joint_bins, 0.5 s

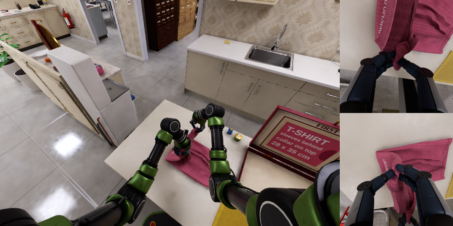R joints 8 15 99 30 -86 135, 592 -235 202, 0 0 -100, -73 -68 0, 1, tips 0 -12 144, 12 6 145, -12 7 146. L joints -34 17 96 42 -106 107, 437 -107 203, 0 0 -100, -53 -84 0, 0, tips 0 8 144, 12 -8 147, -12 -10 147. Torso joints 734. Base. Head -6 49. Camera 110 -12 937, 66 -6 -75, -10 -100 0

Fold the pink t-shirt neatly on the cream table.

127 129 127 127 128 129 0 128 128 128 128 128 128 128 128 128 129 128 128 129 128 127 0 128 128 128 128 128 128 128 128 128 128 104 100 128 128 128
